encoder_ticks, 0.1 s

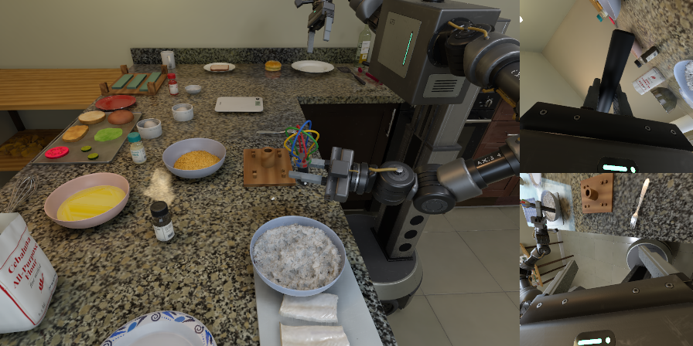R joints 129 40 -97 139 -47 15 -166, 378 -85 328, 15 55 -82, 22 -83 -52, 110. L joints 59 84 -104 110 42 1 -72, 548 465 179, 94 -35 0, 29 77 -57, 23. Torso joints 805. Camera 681 1016 559, -8 -81 -58, -100 9 1
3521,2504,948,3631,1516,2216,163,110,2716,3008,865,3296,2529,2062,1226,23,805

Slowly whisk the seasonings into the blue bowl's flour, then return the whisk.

3521,2505,948,3631,1516,2217,162,110,2725,2991,876,3305,2500,2070,1050,0,805
